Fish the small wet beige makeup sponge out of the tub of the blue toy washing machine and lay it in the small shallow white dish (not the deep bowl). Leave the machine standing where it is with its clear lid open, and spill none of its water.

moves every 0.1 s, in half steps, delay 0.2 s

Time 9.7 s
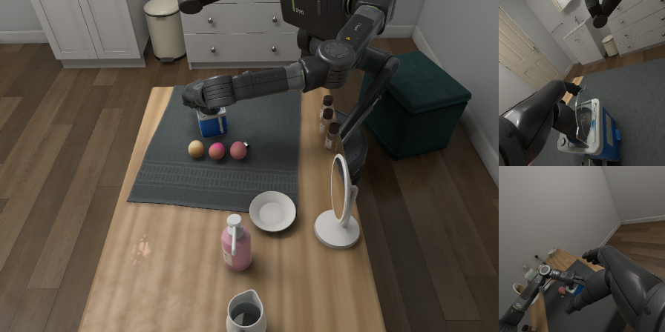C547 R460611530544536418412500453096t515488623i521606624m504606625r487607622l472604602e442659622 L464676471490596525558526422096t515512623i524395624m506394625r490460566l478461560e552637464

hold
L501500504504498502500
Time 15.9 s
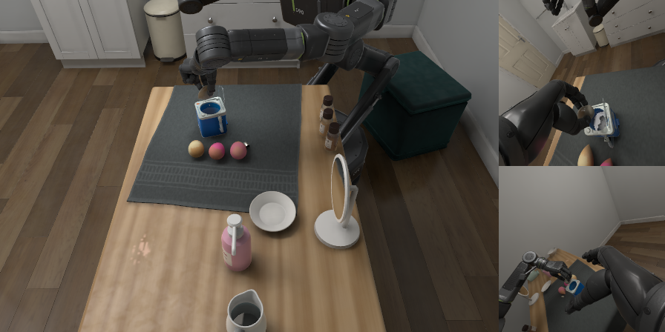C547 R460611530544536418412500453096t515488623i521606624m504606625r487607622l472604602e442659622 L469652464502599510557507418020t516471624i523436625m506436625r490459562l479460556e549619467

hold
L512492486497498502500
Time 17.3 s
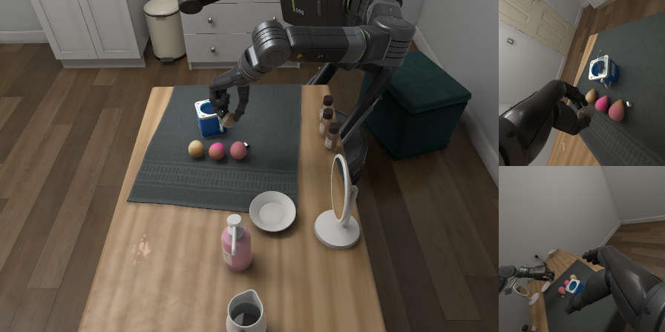C547 R460611530544536418412500453096t515488623i521606624m504606625r487607622l472604602e441659622 L488651429490595472584493447020t516471624i523436625m506436625r490459562l479460556e585615453

L542514429474472512500
L544520428474472512500
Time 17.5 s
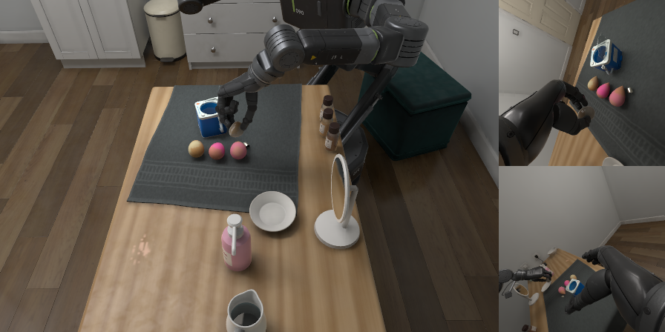C547 R460611530544536418412500453096t515488623i521606624m504606625r487607622l472604602e442659622 L493652421489592462589492455020t516471624i523436625m506436625r490459562l479460556e591615453

L541520428475474511500
L541524428475474511500
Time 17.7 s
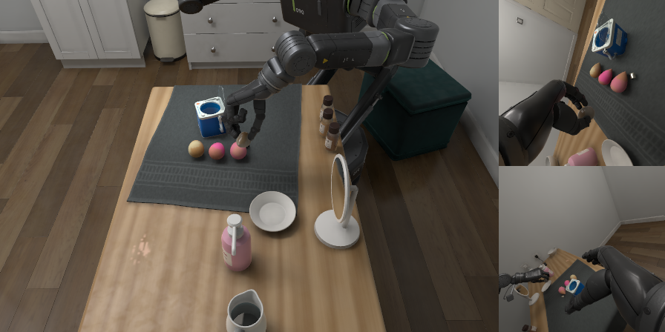C547 R460611530544536418412500453096t515488623i521606624m504606625r487607622l472604602e442659622 L496653416490589455593492463020t516471624i523436625m506436625r490459562l479460556e594616452

L539528432473474510500e536510501
L537536433473472510500e528508501
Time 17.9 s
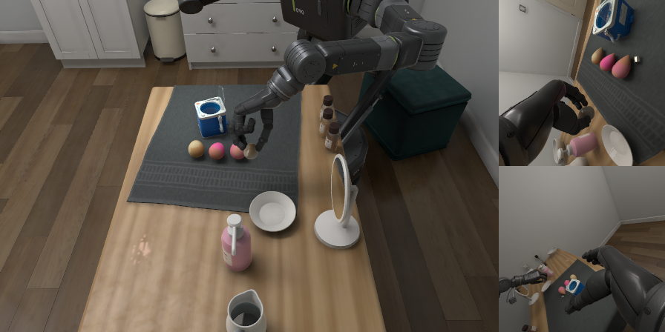C547 R460611530544536418412500453096t515488623i521606624m504606625r487607622l472604602e442659622 L501656406491583445596493474020t516471624i523436625m506436625r490459562l479460556e601618452

L533538436474472512500e520516500
L527542448477476509500
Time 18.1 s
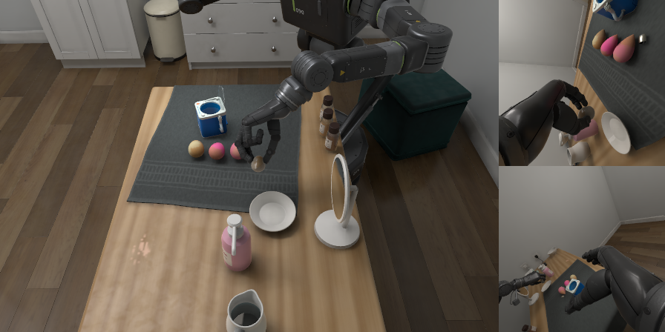C547 R460611530544536418412500453096t515488623i521606624m504606625r487607622l472604602e442659622 L504658400493579439598494482020t516471624i523436625m506436625r490459562l479460556e602619452

L519542461480482507500
L511532475488490504500
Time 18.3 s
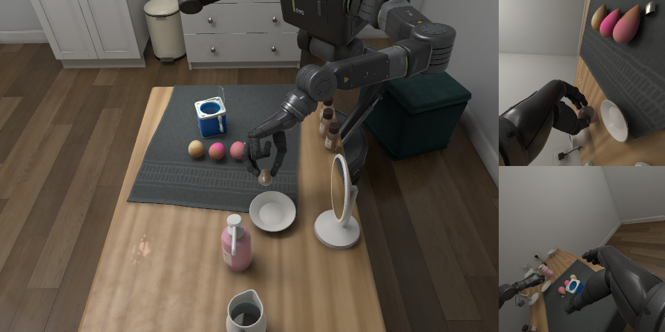C547 R460611530544536418412500453096t515488623i521606624m504606625r487607622l472604602e441659622 L508663392497572431600498494020t516471624i523436625m506436625r490459562l479460556e605621452

L507524485
L504514495498498501500
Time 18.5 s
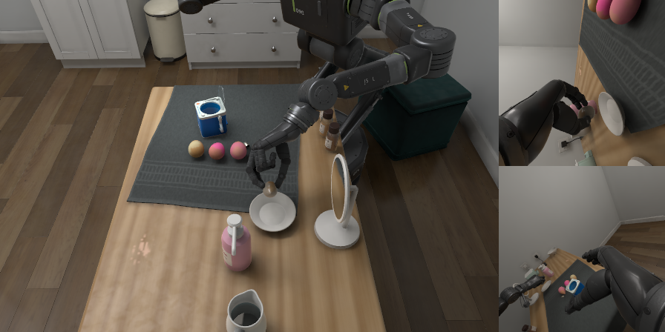C547 R460611530544536418412500453096t515488623i521606624m504606625r487607622l472604602e441659622 L509666389499569427600499498020t516471624i523436625m506436625r490459562l479460556e605623452

hold
hold
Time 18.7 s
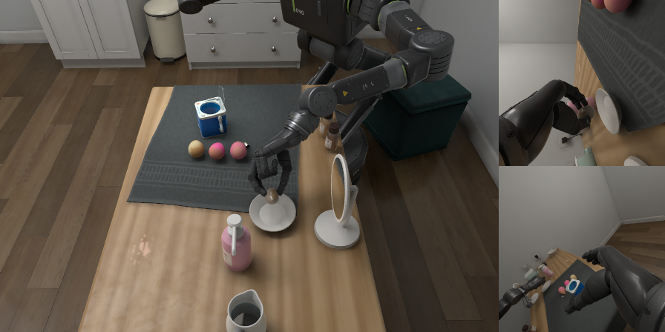C547 R460611530544536418412500453096t515488623i521606624m504606625r487607622l472604602e441659622 L510670387500567426600500500020t516471624i523436625m506436625r490459562l479460556e605625452

hold
L501498502
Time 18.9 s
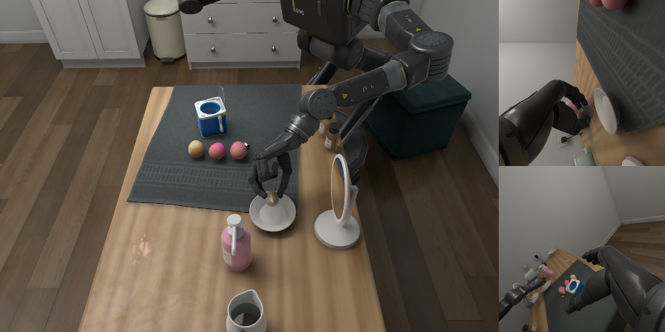C547 R460611530544536418412500453096t515488623i521606624m504606625r487607622l472604602e441659622 L510670387500567426600500501020t516471624i523436625m506436625r490459562l479460556e605625452

hold
L498498501
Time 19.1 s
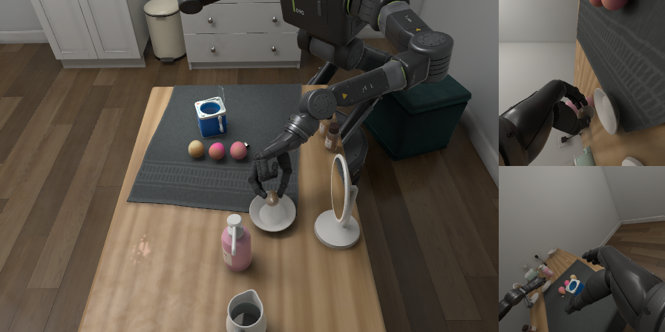C547 R460611530544536418412500453096t515488623i521606624m504606625r487607622l472604602e441659622 L510670387500567426600500501020t516471624i523436625m506436625r490459562l479460556e605625452

hold
hold
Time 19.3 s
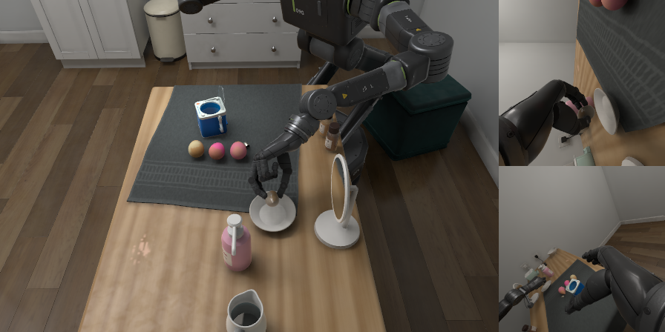C547 R460611530544536418412500453096t515488623i521606624m504606625r487607622l472604602e441659622 L510670387500567426600500501020t516471624i523436625m506436625r490459562l479460556e605625452

hold
L502506499
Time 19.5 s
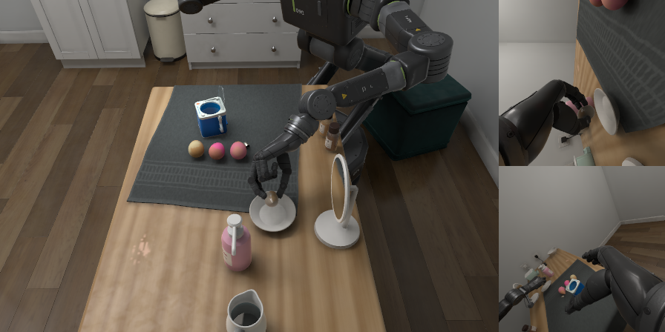C547 R460611530544536418412500453096t515488623i521606624m504606625r487607622l472604602e441659622 L510670387500567426600500501020t516471624i523436625m506436625r490459562l479460556e605625452

L504518495
L506528491
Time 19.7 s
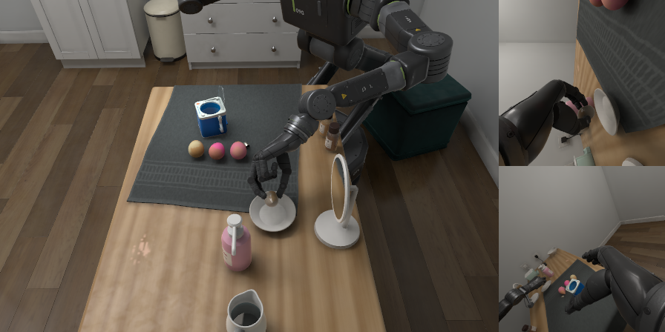C547 R460611530544536418412500453096t515488623i521606624m504606625r487607622l472604602e441659622 L510670387500567426600500501020t516471624i523436625m506436625r490459562l479460556e605625452

L505532494
L505528496
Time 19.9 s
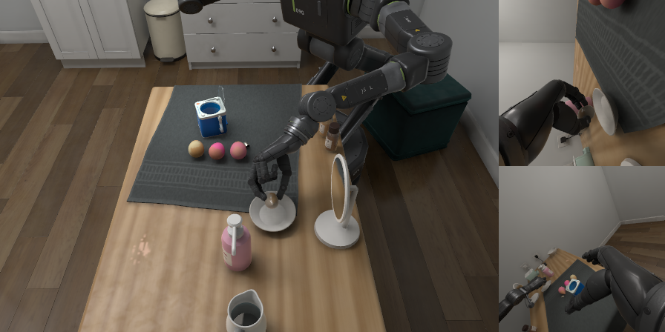C547 R460611530544536418412500453096t515488623i521606624m504606625r487607622l472604602e441659622 L510673386500567426600500501020t516471624i523436625m506436625r490459562l479460556e604626452

L502522499
L500514500
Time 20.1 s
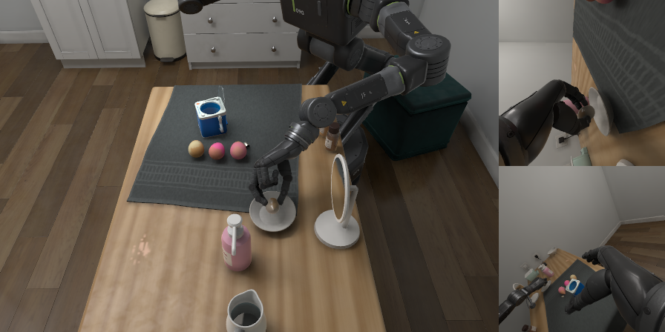C547 R460611530544536418412500453096t515488623i521606624m504606625r487607622l472604602e441659622 L511676385500567426600500501020t516471624i523436625m506436625r490459562l479460556e604628452

L501510502
hold
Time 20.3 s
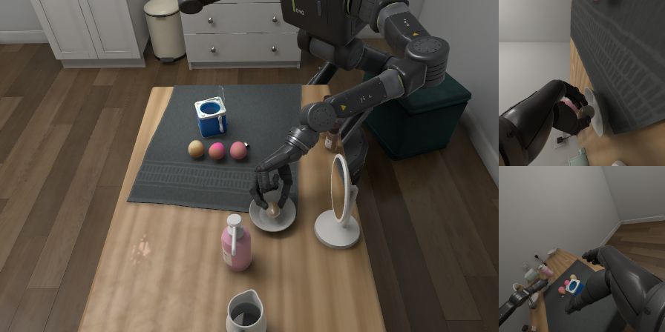C547 R460611530544536418412500453096t515488623i521606624m504606625r487607622l472604602e441659622 L511678385500567426600500501020t516471624i523436625m506436625r490459562l479460556e604628452

hold
hold
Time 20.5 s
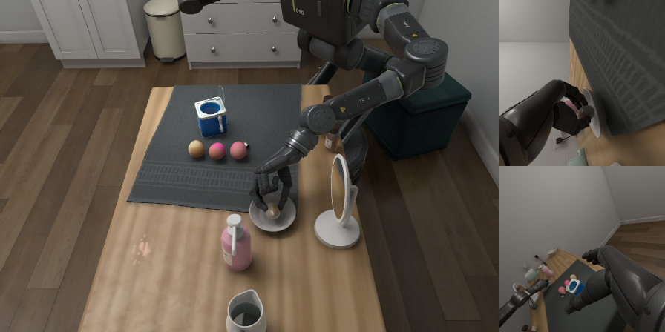C547 R460611530544536418412500453096t515488623i521606624m504606625r487607622l472604602e441659622 L511680385500567426600500501020t516471624i523436625m506436625r490459562l479460556e604629452

Li500501500
Lt500501500i500498500m500499500r500500501
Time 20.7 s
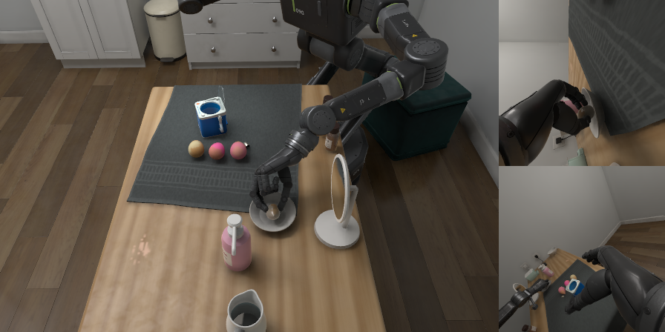C547 R460611530544536418412500453096t515488623i521606624m504606625r487607622l472604602e441659622 L511680385500567426600500501020t516471624i523436625m506436625r490459562l479460556e604629452

Lt499506501i500494501m500494501r500500502l500500502
Lt499509501i500491501m500491501
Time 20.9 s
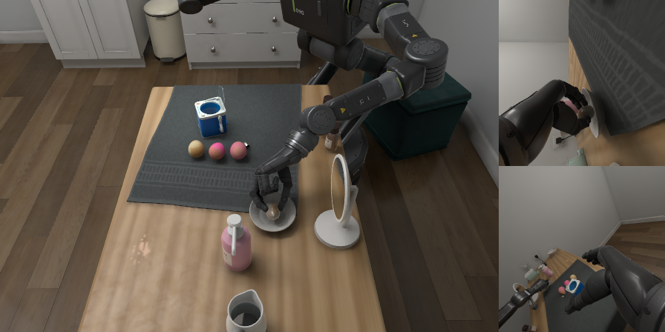C547 R460611530544536418412500453096t515488623i521606624m504606625r487607622l472604602e441659622 L511680385500567426600500501020t516471624i523436625m506436625r490459562l479460556e604629452

Lt500508500i500492500r500500502
Lt500505500r500500502l500500501
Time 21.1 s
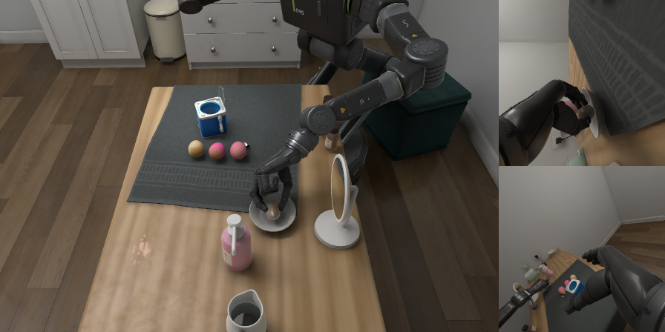C547 R460611530544536418412500453096t515488623i521606624m504606625r487607622l472604602e441659622 L511680385500567426600500501024t515473624i524434625m506434625r490459563l479460556e604629452

hold
Ll500501501
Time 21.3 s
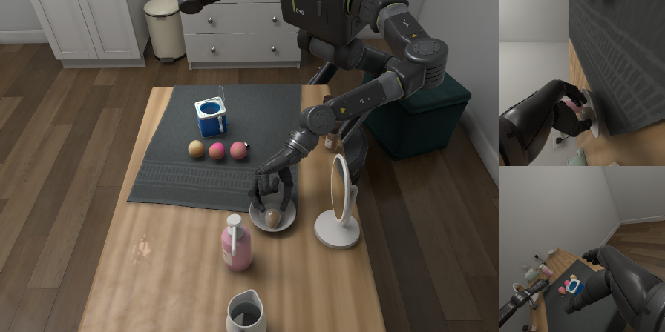C547 R460611530544536418412500453096t515488623i521606624m504606625r487607622l472604602e441659622 L511680385500567426600500501037t515479624i524427626m506427626r490459564l479460558e604629452

Lr500501501
hold
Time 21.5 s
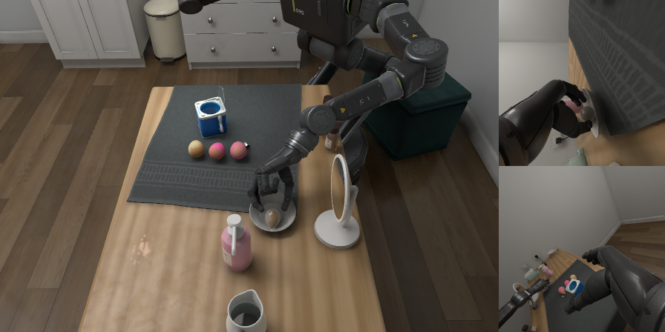C547 R460611530544536418412500453096t515488623i521606624m504606625r487607622l472604602e441659622 L511680385500567426600500501039t515481624i524426625m506426626r490459565l478460558e604629452

L501496502
hold
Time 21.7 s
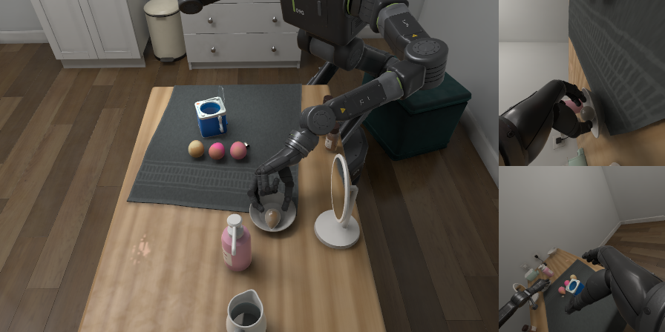C547 R460611530544536418412500453096t515488623i521606624m504606625r487607622l472604602e441659622 L511680385500567426600500501040t515481624i524426625m506426626r490460566l478461559e604629452

hold
L500496503
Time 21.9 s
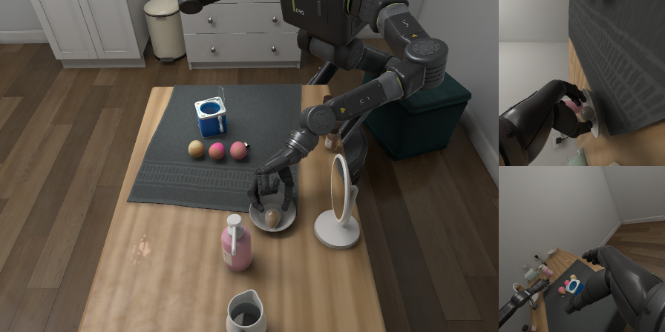C547 R460611530544536418412500453096t515488623i521606624m504606625r487607622l472604602e441659622 L511680385500567426600500501040t515481624i524426625m506426626r490460566l478461559e604629452

hold
hold
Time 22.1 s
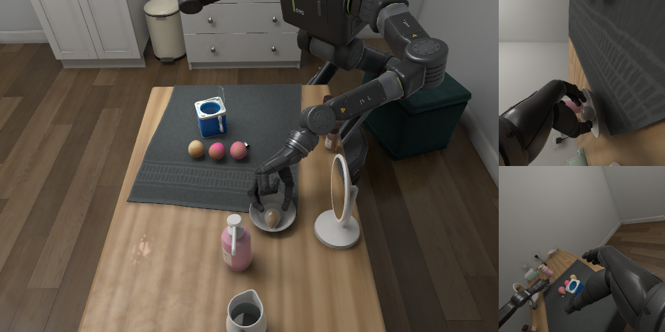C547 R460611530544536418412500453096t515488623i521606624m504606625r487607622l472604602e441659622 L511680385500567426600500501040t515481624i524426625m506426626r490460566l478461559e604629452

L501494502
L501488504
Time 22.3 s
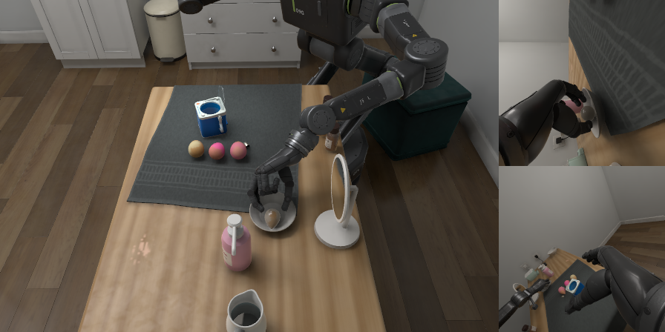C547 R460611530544536418412500453096t515488623i521606624m504606625r487607622l472604602e441659622 L511680385500567426600500501040t515481624i524426625m506426626r490460566l478461559e604629452

L502478506
L501462512
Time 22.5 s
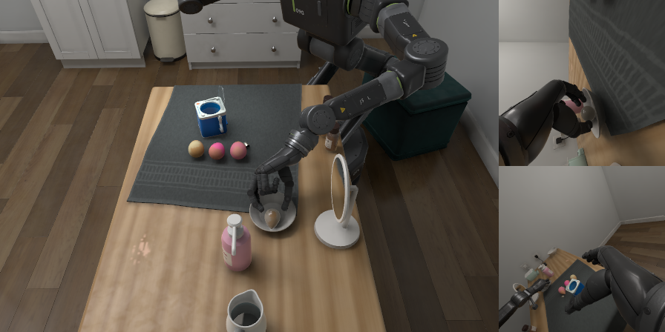C547 R460611530544536418412500453096t515488623i521606624m504606625r487607622l472604602e441659622 L511679385500567426600500501040t515481624i524426625m506426626r490460566l478461559e604629452

L500444517t500502500i500498500m500497499e506476501
L500424527t500505500i500495500m500494499e512466503
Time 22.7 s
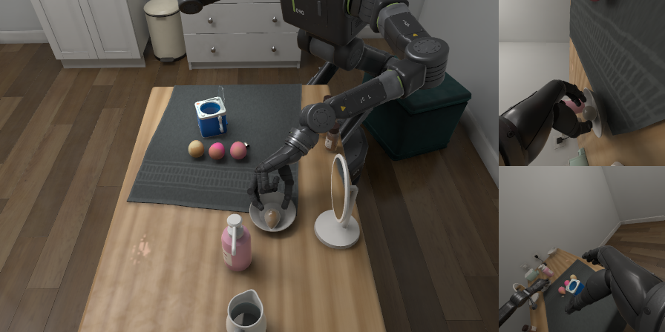C547 R460611530544536418412500453096t515488623i521606624m504606625r487607622l472604602e441659622 L511677385500567426600500501040t515481624i524426625m506426626r490460566l478461559e605628452

L500410537e512464503
L500414537e514466505
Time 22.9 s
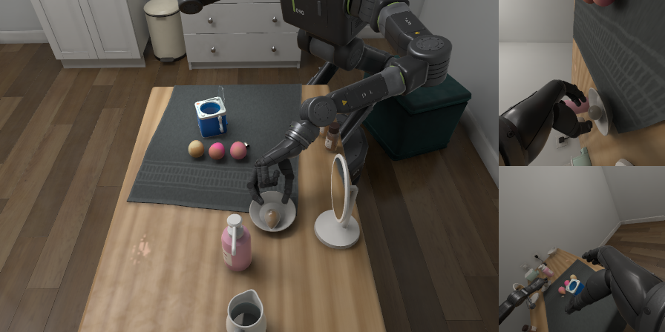C547 R460611530544536418412500453096t515488623i521606624m504606625r487607622l472604602e441659622 L511671387500567426600500501042t515481624i524425625m506425625r490460566l478461559e606625452

L500426534
L502444526
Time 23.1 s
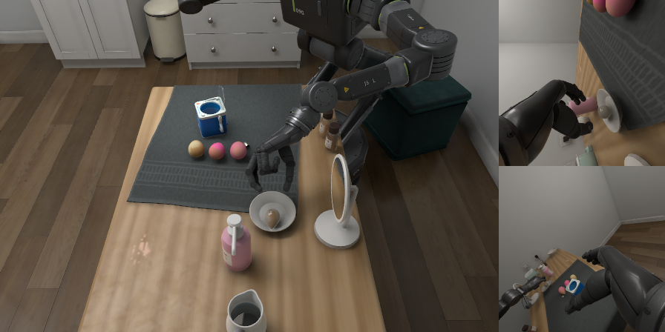C547 R460611530544536418412500453096t515488623i521606624m504606625r487607622l472604602e441659622 L511662391500567426600500500049t515485624i524422625m506421625r490460566l478461559e608621453

L500458520
L501476512
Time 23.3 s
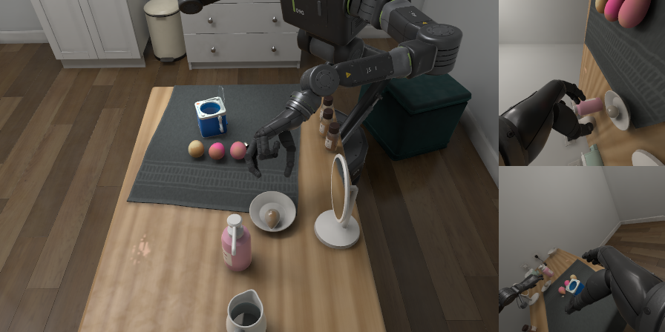C547 R460611530544536418412500453096t515488623i521606624m504606625r487607622l472604602e441659622 L511657393500567426600500500050t515485624i524421625m506421625r490460566l478461559e609620453

hold
hold
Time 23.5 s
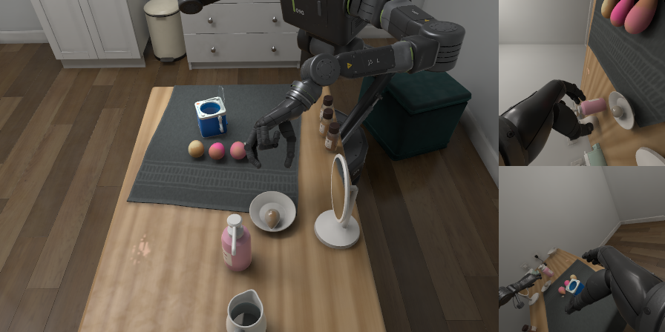C547 R460611530544536418412500453096t515488623i521606624m504606625r487607622l472604602e441659622 L511652395500567426600500501050t515485624i524421625m506420625r490460566l478461559e609618453

L501496502
hold
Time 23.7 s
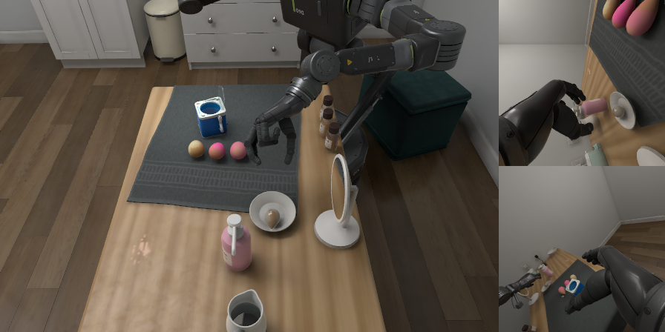C547 R460611530544536418412500453096t515488623i521606624m504606625r487607622l472604602e441659622 L511652396500567426600500501050t515485624i524421625m506420625r490460566l478461559e609618453

hold
hold
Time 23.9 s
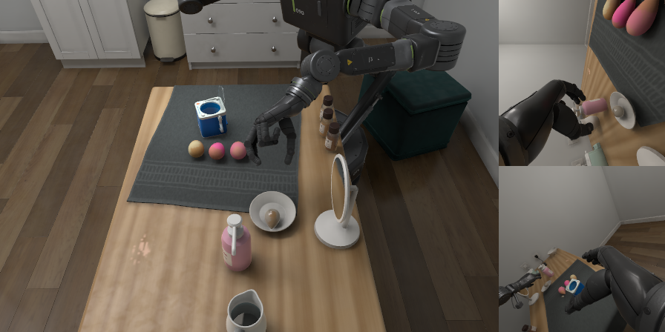C547 R460611530544536418412500453096t515488623i521606624m504606625r487607622l472604602e441659622 L511652396500567426600500501050t515485624i524421625m506420625r490460566l478461559e609618453

L500496503
hold
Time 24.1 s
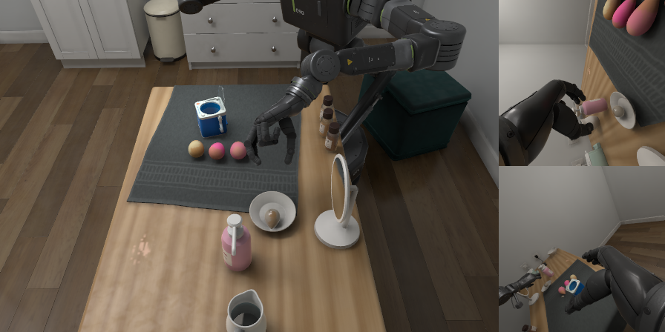C547 R460611530544536418412500453096t515488623i521606624m504606625r487607622l472604602e441659622 L511652396500567426600500501050t515485624i524421625m506420625r490460566l478461559e609618453

hold
L501496502
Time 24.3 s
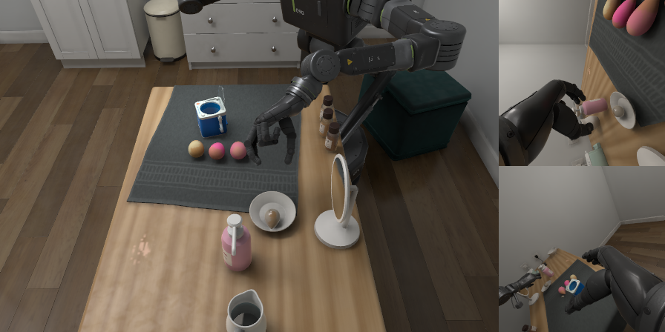C547 R460611530544536418412500453096t515488623i521606624m504606625r487607622l472604602e441659622 L511652396500567426600500501050t515485624i524421625m506420625r490460566l478461559e609618453

hold
hold
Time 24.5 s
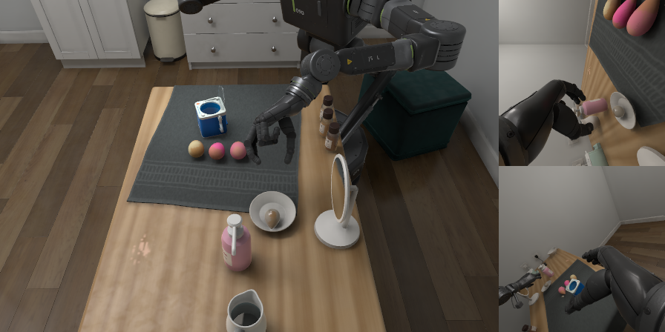C547 R460611530544536418412500453096t515488623i521606624m504606625r487607622l472604602e441659622 L511652396500567426600500501050t515485624i524421625m506420625r490460566l478461559e609618453

hold
hold
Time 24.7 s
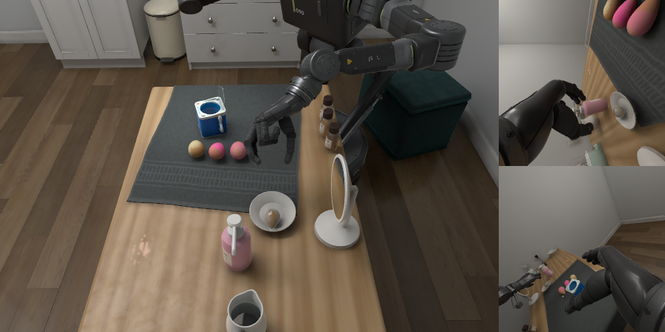C547 R460611530544536418412500453096t515488623i521606624m504606625r487607622l472604602e441659622 L511652396500567426600500501050t515485624i524421625m506420625r490460566l478461559e609618453

hold
hold
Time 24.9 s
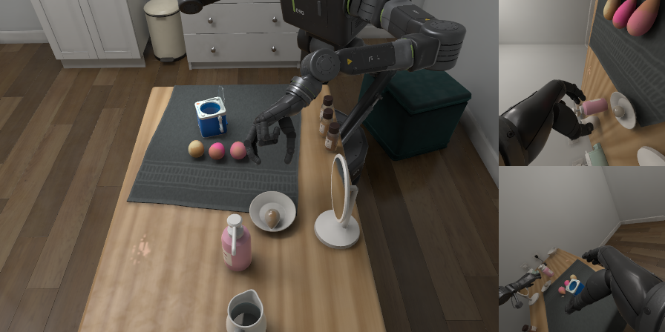C547 R460611530544536418412500453096t515488623i521606624m504606625r487607622l472604602e441659622 L511652396500567426600500501050t515485624i524421625m506420625r490460566l478461559e609618453

hold
hold
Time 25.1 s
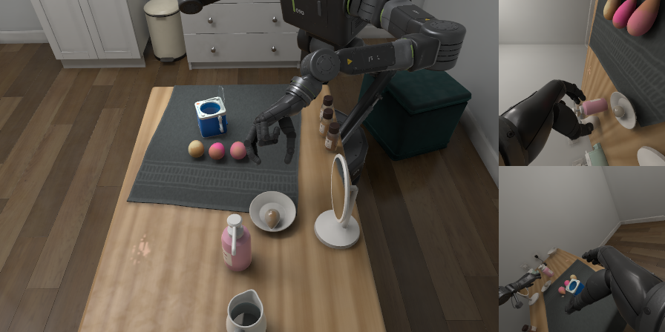C547 R460611530544536418412500453096t515488623i521606624m504606625r487607622l472604602e441659622 L511652396500567426600500501050t515485624i524421625m506420625r490460566l478461559e609618453

hold
hold
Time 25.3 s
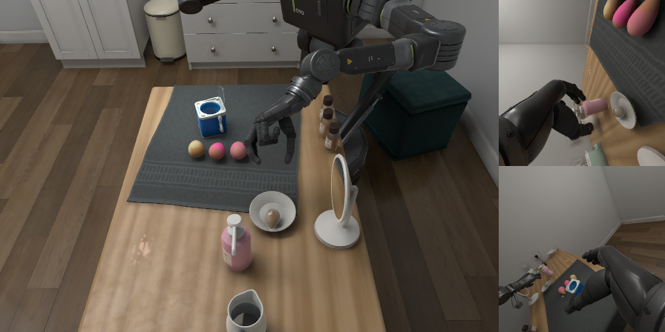C547 R460611530544536418412500453096t515488623i521606624m504606625r487607622l472604602e441659622 L511652396500567426600500501050t515485624i524421625m506420625r490460566l478461559e609618453

hold
hold
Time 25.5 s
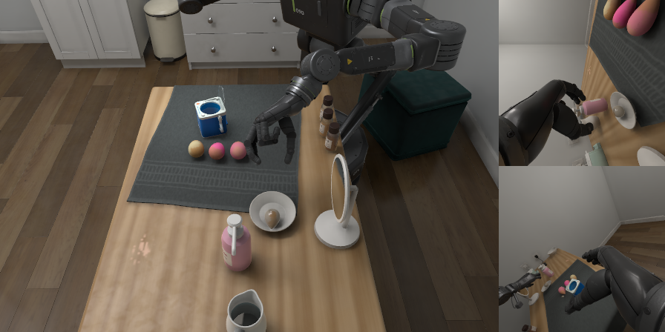C547 R460611530544536418412500453096t515488623i521606624m504606625r487607622l472604602e441659622 L511652396500567426600500501050t515485624i524421625m506420625r490460566l478461559e609618453

done
